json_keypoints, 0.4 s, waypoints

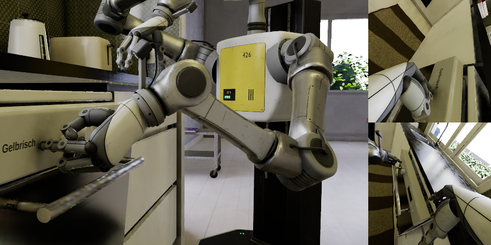R 486 18 913, 0 0 -100, 100 0 0, 104, tips 9 -10 133, 25 112 135, 7 113 135, -11 113 131. L 822 333 761, 70 -70 -16, -44 -60 67, 0, tips 23 -48 87, 18 -53 135, 6 -47 80, -11 -44 72. Camera 961 905 836, -56 -83 -7, -83 56 0
{"right": {"points": [486.3, 18.3, 1032.5, 424.3, 17.9, 912.6, 548.0, 18.1, 912.4], "thumb": [8.8, -9.9, 133.1], "index": [24.9, 112.2, 134.9], "middle": [6.5, 112.7, 135.4], "ring": [-11.4, 113.1, 131.4]}, "left": {"points": [738.0, 416.8, 780.4, 817.3, 327.1, 767.7, 826.2, 339.0, 754.4], "thumb": [22.5, -47.8, 86.6], "index": [18.3, -53.2, 135.0], "middle": [6.3, -47.1, 80.2], "ring": [-10.9, -43.6, 71.5]}}

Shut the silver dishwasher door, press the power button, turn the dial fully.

{"right": {"points": [486.6, 17.6, 1032.5, 424.5, 17.5, 912.5, 548.2, 17.6, 912.4]}, "left": {"points": [778.2, 375.2, 781.8, 858.1, 285.3, 776.2, 867.0, 296.3, 762.1], "thumb": [22.7, -47.9, 86.6], "index": [18.4, -51.4, 134.4], "middle": [6.3, -46.9, 80.7], "ring": [-10.9, -43.7, 71.4]}}
